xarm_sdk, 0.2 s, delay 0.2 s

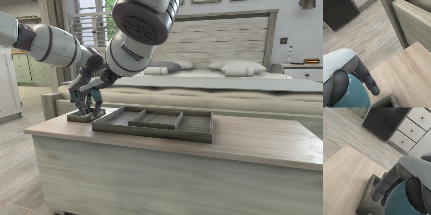R 844 298 46, 1 13 -99, 1 99 13, 30, tips 21 33 153, 30 83 155, 6 83 154. L 934 401 46, 0 -11 -99, 0 -99 11, 16, tips 22 -33 153, 23 -83 155, 9 -55 92. Camera 136 -235 280, 93 26 -25, 27 -96 -1
right.set_servo_cartesian([843.9, 298.1, 45.9, 172.6, 0.3, 179.2])
right.set_gripper_position(212)
right.move_thumb(21.0, 33.0, 152.8)
right.move_index(30.2, 83.0, 154.9)
right.move_middle(5.8, 83.2, 154.0)
left.set_servo_cartesian([933.8, 401.2, 45.5, 173.4, 0.1, 0.2])
left.set_gripper_position(112)
left.move_thumb(21.9, -32.8, 152.6)
left.move_index(23.2, -83.0, 154.5)
left.move_middle(8.9, -54.8, 92.4)

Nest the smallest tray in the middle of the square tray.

right.set_servo_cartesian([843.3, 297.9, 35.5, 172.6, 0.3, 179.2])
right.set_gripper_position(213)
right.move_thumb(21.2, 33.3, 152.6)
right.move_middle(5.7, 83.9, 154.0)
left.set_servo_cartesian([934.0, 400.7, 34.9, 173.5, 0.1, 0.2])
left.set_gripper_position(113)
left.move_thumb(22.1, -32.8, 152.6)
left.move_index(23.4, -82.6, 154.7)
left.move_middle(8.8, -55.0, 91.9)
